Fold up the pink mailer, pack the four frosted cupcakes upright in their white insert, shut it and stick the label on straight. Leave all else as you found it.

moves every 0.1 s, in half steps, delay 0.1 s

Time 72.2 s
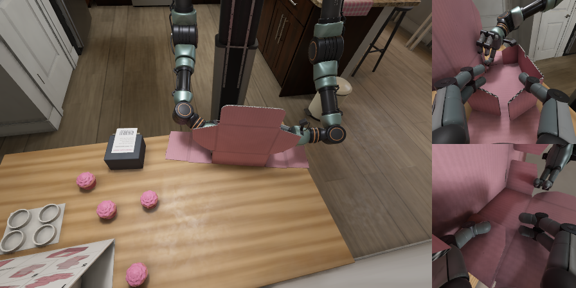C554 R525664360581540457548413509042t500471628i512530631m488530631e477606455 L560657375402517507509512599057t500534644i512460646m488461646e607600432

R484498530504488495500t500498502
R470494534508488497500
R460492531510486501500
R452494525512486500500
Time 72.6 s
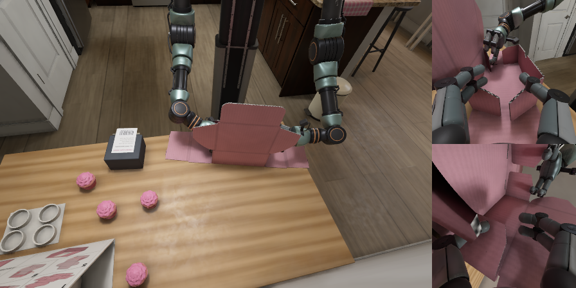C554 R522663366585540465546412509044t500469630i512530631m488530631e473606457 L560657375402517507509511599057t500535644i512460646m488463646e607600433

R448496515512488500500
R447496503510490501500
R452496496508492502500
R471498493506496501500
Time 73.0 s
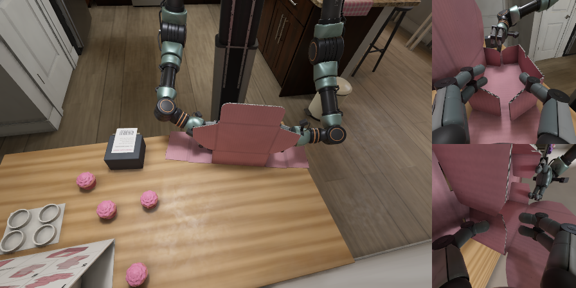C554 R510662370587543477546411506044t500468630i512530631m488530631e462605456 L560657375402517507509511599057t500535644i512460646m488463646e607600433

Rt500501500
R501502497
hold
hold
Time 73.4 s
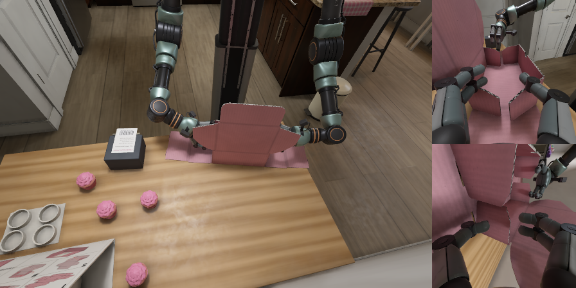C554 R507662370587544478546411505044t500469630i512530631m488530631e461605455 L560657375402517507509511599057t500535644i512460646m488463646e607600433

hold
R487492499 L499528510
R473482499 L499526510
R454474499
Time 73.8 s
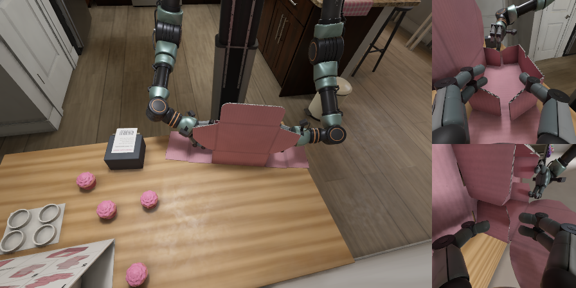C554 R505660370587544478546411505044t500469630i512530631m488530631e459605456 L560657375402517507509511599057t500535644i512460646m488463646e607600433

R441472498501498502500 L499524510
R423480503504498517500
R415492508509498535500 L499522510
R422500515512496552500
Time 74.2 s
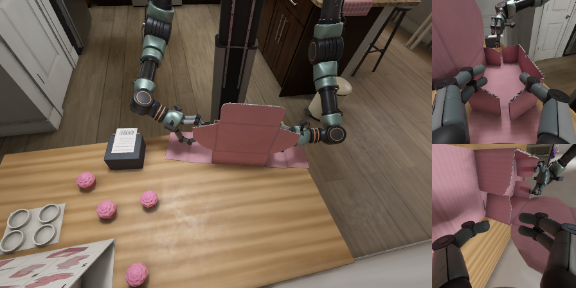C554 R491656371583552480554416504044t500469630i512530631m488530631e451603457 L560657375402517507509511599057t500536645i512460646m488463646e607600434

R437500517514496562500
R446502516516496568500
R451506516518496567500
R447510513518496564500
